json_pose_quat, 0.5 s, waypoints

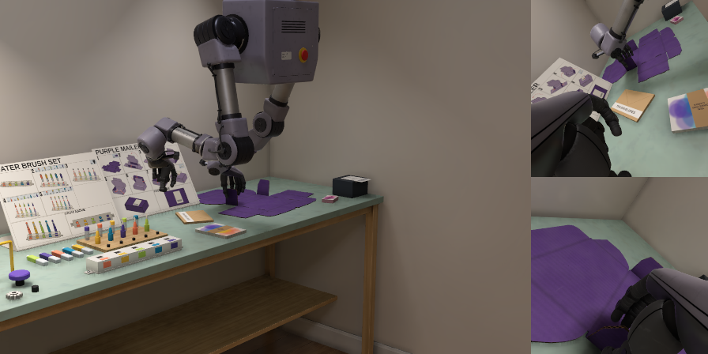R 489 -345 48, 2 -7 -100, 18 -98 7, 30, tips 15 24 124, 22 69 125, 5 69 125, -13 69 122, -33 70 109. L 320 167 173, 4 -8 -100, -50 86 -9, 26, tips 15 -19 108, 23 -75 110, 5 -44 75, -11 -40 66, -27 -38 60. Base. Camera -1438 1822 693, 61 -77 -19, -78 -63 0
{"right": {"position": [0.489, -0.345, 0.048], "rotation": [0.035, 0.995, 0.093, 0.006], "gripper": 0.030, "thumb": [0.015, 0.024, 0.124], "index": [0.022, 0.069, 0.125], "middle": [0.005, 0.069, 0.125], "ring": [-0.013, 0.069, 0.122], "little": [-0.033, 0.070, 0.109]}, "left": {"position": [0.320, 0.167, 0.173], "rotation": [0.011, -0.261, 0.964, -0.042], "gripper": 0.026, "thumb": [0.015, -0.019, 0.108], "index": [0.023, -0.075, 0.110], "middle": [0.005, -0.044, 0.075], "ring": [-0.011, -0.040, 0.066], "little": [-0.027, -0.038, 0.060]}, "base": [0.000, 0.000, 0.000]}

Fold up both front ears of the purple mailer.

{"right": {"position": [0.485, -0.337, 0.111], "rotation": [0.036, 0.989, 0.144, 0.006], "thumb": [0.015, 0.023, 0.124], "ring": [-0.013, 0.069, 0.121]}, "left": {"position": [0.368, 0.186, 0.173], "rotation": [0.010, -0.272, 0.961, -0.042], "gripper": 0.025, "index": [0.024, -0.075, 0.110], "middle": [0.005, -0.044, 0.074], "ring": [-0.011, -0.039, 0.066]}}
